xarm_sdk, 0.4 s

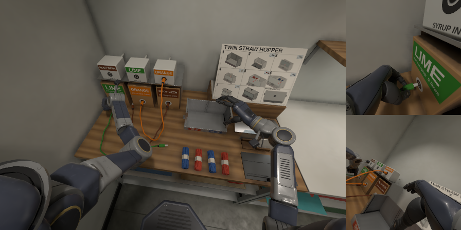R 545 -164 204, 48 57 -67, 53 42 74, 96, tips 15 -12 123, 21 106 124, 4 106 125, -13 107 122, -28 104 102. L 649 465 60, 54 3 -84, 6 -100 0, 4, tips 18 -34 125, 18 -61 126, 6 -46 62, -10 -43 56, -22 -42 51. Base. Camera 110 11 675, 63 9 -77, 14 -99 0
right.set_servo_cartesian([544.6, -163.9, 204.4, 132.0, -5.9, 135.0])
right.set_gripper_position(850)
right.move_thumb(15.0, -12.1, 123.1)
right.move_index(21.1, 105.7, 124.2)
right.move_middle(4.0, 106.3, 125.3)
right.move_ring(-12.5, 106.7, 121.6)
right.move_little(-28.1, 104.4, 102.2)
left.set_servo_cartesian([649.0, 465.3, 60.4, 179.7, -32.6, 3.3])
left.set_gripper_position(35)
left.move_thumb(18.0, -34.2, 124.7)
left.move_index(17.8, -60.9, 126.1)
left.move_middle(6.2, -45.6, 62.4)
left.move_ring(-10.4, -42.9, 56.0)
left.move_little(-22.0, -41.7, 51.0)
base.move(0.0, 0.0, 0.0)

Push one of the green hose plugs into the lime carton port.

right.set_servo_cartesian([544.3, -163.9, 204.5, 132.0, -5.9, 135.1])
right.move_thumb(14.9, -12.0, 123.1)
right.move_ring(-12.6, 106.7, 121.6)
left.set_servo_cartesian([659.9, 465.0, 60.7, 179.8, -32.6, 3.2])
left.set_gripper_position(0)
left.move_thumb(18.7, -54.8, 116.8)
left.move_index(19.4, -39.6, 117.8)
left.move_middle(5.9, -45.5, 61.7)
left.move_ring(-10.6, -42.9, 55.8)
left.move_little(-21.5, -41.7, 51.2)
base.move(0.1, 0.0, 0.0)
